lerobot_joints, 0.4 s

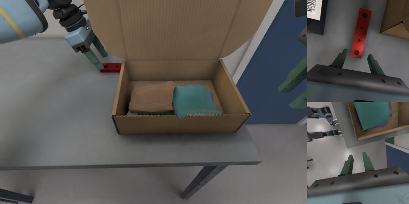R joints 144 59 -80 121 116 -103 -22, 401 -249 154, 0 8 -100, 100 -1 0, 28. L joints 128 27 -90 57 109 -85 -60, 669 179 44, 0 -34 -94, -100 0 0, 62. Torso joints 312. Base. Head 0 50. Camera 221 0 348, 64 0 -77, 0 -100 0
{"right_j1.pos": 143.5, "right_j2.pos": 58.8, "right_j3.pos": -79.9, "right_j4.pos": 121.5, "right_j5.pos": 115.7, "right_j6.pos": -103.0, "right_j7.pos": -21.8, "right_grip.pos": 26, "left_j1.pos": 128.4, "left_j2.pos": 27.1, "left_j3.pos": -89.8, "left_j4.pos": 57.1, "left_j5.pos": 109.5, "left_j6.pos": -84.6, "left_j7.pos": -60.0, "left_grip.pos": 56, "t1.pos": 312.2, "forward.pos": 0.0, "left.pos": 0.0, "turn_left.pos": 0.0, "pan.pos": 0.0, "tilt.pos": 49.9}

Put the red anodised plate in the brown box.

{"right_j1.pos": 143.5, "right_j2.pos": 58.8, "right_j3.pos": -79.9, "right_j4.pos": 121.5, "right_j5.pos": 115.7, "right_j6.pos": -103.0, "right_j7.pos": -21.9, "right_grip.pos": 26, "left_j1.pos": 128.0, "left_j2.pos": 26.3, "left_j3.pos": -89.7, "left_j4.pos": 56.8, "left_j5.pos": 109.1, "left_j6.pos": -84.0, "left_j7.pos": -59.6, "left_grip.pos": 56, "t1.pos": 312.2, "forward.pos": 0.2, "left.pos": 0.0, "turn_left.pos": 0.0, "pan.pos": 0.0, "tilt.pos": 50.0}
